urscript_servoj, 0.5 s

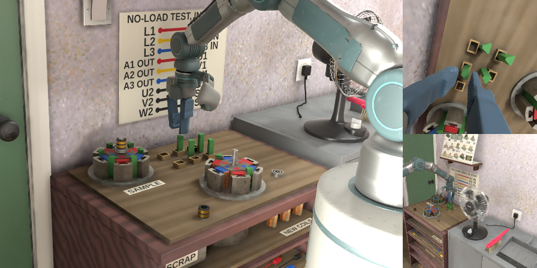R joints 17 61 65 0 53 -99, 709 -200 96, 1 0 -100, -99 14 -1, 23. Torso joints 305. Camera -204 929 604, 56 -75 -34, -79 -61 6
servoj([0.2881, 1.0613, 1.1334, 0.0041, 0.9308, -1.7257])
rq_move(189)
set_torso([0.305])

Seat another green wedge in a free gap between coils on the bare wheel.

servoj([0.2835, 1.1202, 1.0956, -0.0073, 0.9192, -1.7145])
rq_move(255)
